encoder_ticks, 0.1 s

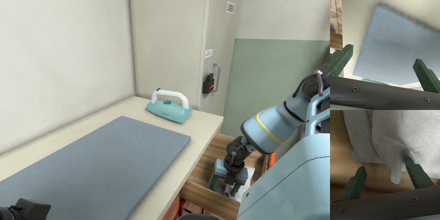R joints 49 112 -78 106 -71 25 61, 233 -625 749, 14 2 -99, -96 -23 -14, 70. L joints 109 6 -74 102 -106 74 -164, 435 -152 982, 13 -55 -83, 98 22 1, 110. Torso joints 387. Head -59 25. Camera 169 -79 1323, 47 -78 -42, -86 -52 0
2606,3321,1161,3255,1245,2332,2742,70,3283,2117,1209,3210,838,2888,182,110,387,1377,2329

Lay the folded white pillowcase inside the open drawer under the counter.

2594,3317,1179,3260,1227,2335,2769,70,3283,2117,1209,3210,838,2888,182,110,387,1378,2329
